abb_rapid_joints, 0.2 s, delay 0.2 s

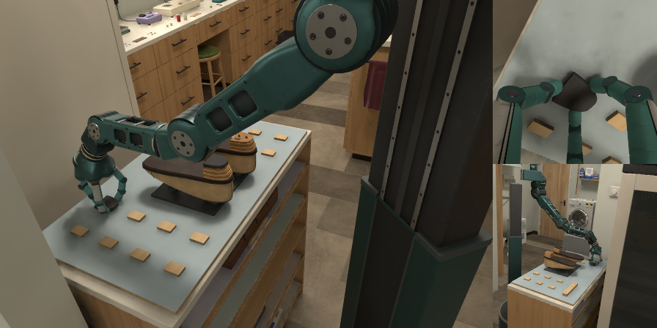R joints 49 44 43 11 -48 163, 476 -434 32, 0 1 -100, -80 60 0, 41, tips 0 -27 152, 26 15 152, -26 15 152. Torso joints 782. Base. Camera 351 427 664, -24 -79 -57, -94 33 -5
MoveAbsJ [49.3,43.5,43.2,11.2,-48.2,163.1], vmax, fine, tool0;
g_MoveTo 41.4;
Set_thumb [0.0,-26.7,151.7];
Set_index [26.0,15.0,152.1];
Set_middle [-26.2,15.1,152.2];
Set_torso [781.7];
Set_base [0.0,0.0,0.0];

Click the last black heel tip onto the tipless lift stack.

MoveAbsJ [49.8,41.3,58.5,9.7,-61.1,165.7], vmax, fine, tool0;
g_MoveTo 25.3;
Set_thumb [0.0,1.5,136.1];
Set_index [-11.8,-6.9,126.3];
Set_middle [11.6,-6.8,126.4];
